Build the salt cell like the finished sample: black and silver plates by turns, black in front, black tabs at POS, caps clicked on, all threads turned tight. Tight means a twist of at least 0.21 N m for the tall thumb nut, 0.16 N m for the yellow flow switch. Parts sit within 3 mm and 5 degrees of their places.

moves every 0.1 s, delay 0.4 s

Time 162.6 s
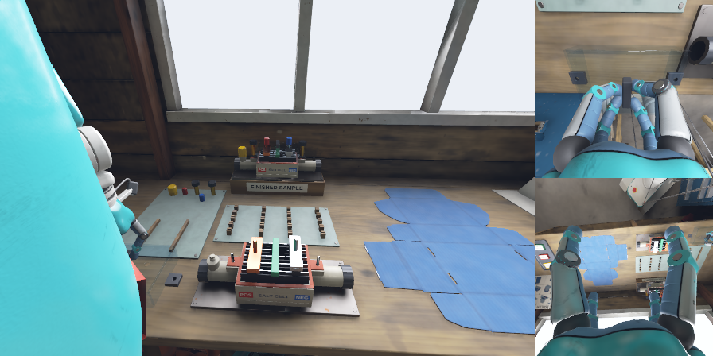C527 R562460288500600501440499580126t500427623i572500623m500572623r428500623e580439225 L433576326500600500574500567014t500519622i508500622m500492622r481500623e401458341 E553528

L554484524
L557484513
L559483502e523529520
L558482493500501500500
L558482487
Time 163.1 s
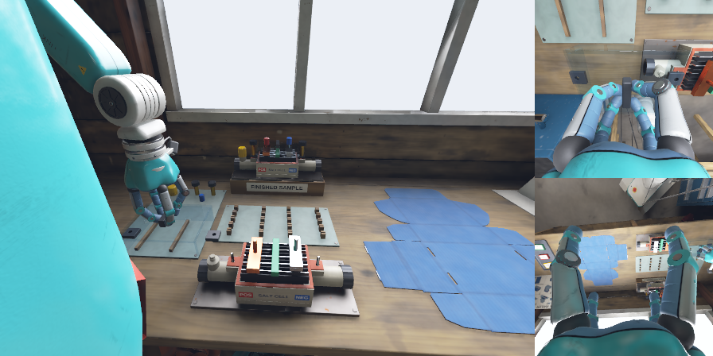C527 R562460288500600501440499580126t500427623i572500623m500572623r428500623e580439225 L456563340500600500574500567014t500519622i508500622m500492622r481500623e405457343 E553528

L556485484
L554489485
L545502487
L534515490
L519524494e522522501
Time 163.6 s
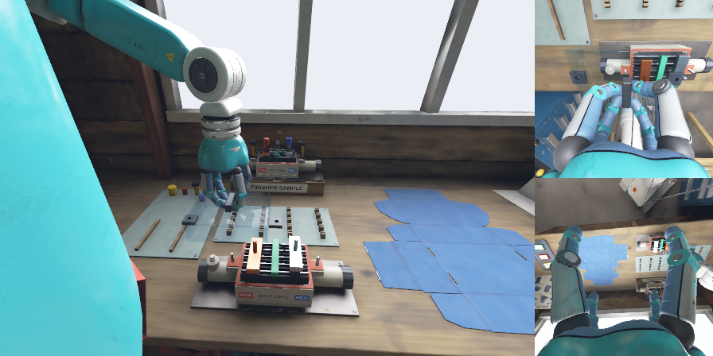C527 R562460288500600501440499580126t500427623i572500623m500572623r428500623e580439225 L487555336500600500575501566014t500519622i508500622m500492622r481500623e422475353 E553528

L508527497501501499500
L502521498i475501481r530501480
L500512499
L500505499
hold
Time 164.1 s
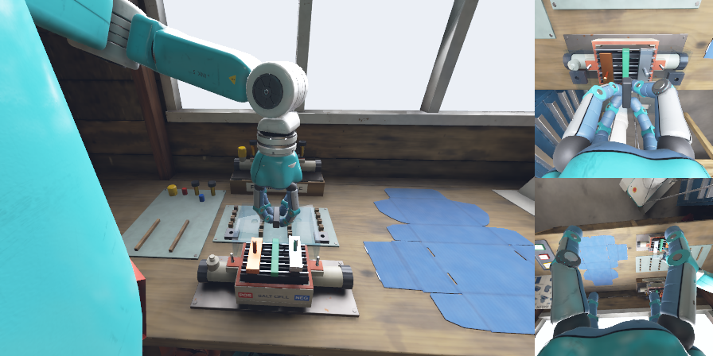C527 R562460288500600501440499580126t500427623i572500623m500572623r428500623e580439225 L503562332499600500575500567014t500519622i508500622m500492622r481500623e437487356 E553528

R499499499
L499498500
hold
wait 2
L497499499499498501500i475501482m501529476r530501480
L495501499
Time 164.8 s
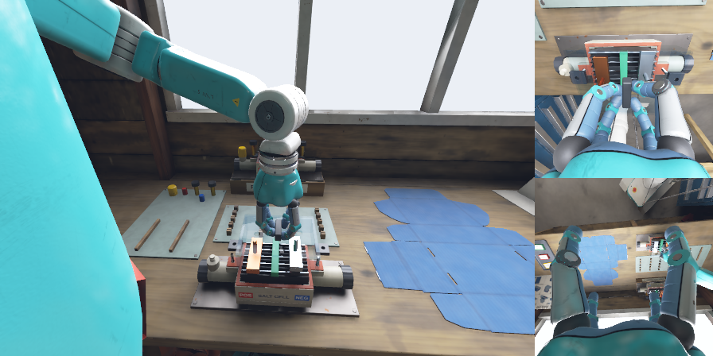C527 R562460288500600501440499580126t500427623i572500623m500572623r428500623e580439225 L504568332500600500575500566014t500519622i508500622m500492622r481500622e439491355 E553528

L496503499499499501500
L498505499
L500506499
L500506499
L499509499i476501482m501530475r530501480
L499512499
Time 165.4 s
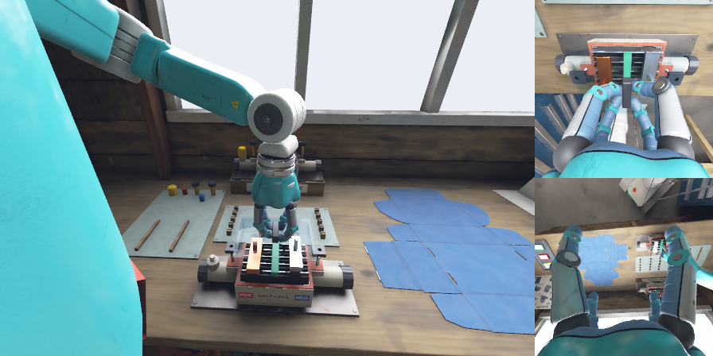C527 R562460288500600501440499580126t500427623i572500623m500572623r428500623e580439225 L502569332499600499574502568014t500519622i508500622m500492622r481500622e439492355 E553528

L499511499
L500509500t500485493i481501488m501524483r524501486
L500505499t500495498i493500497m500509496r509500497
Lt500501500i501500500m500499500r499500500
Lt500502500i502500500m500498500r498500500
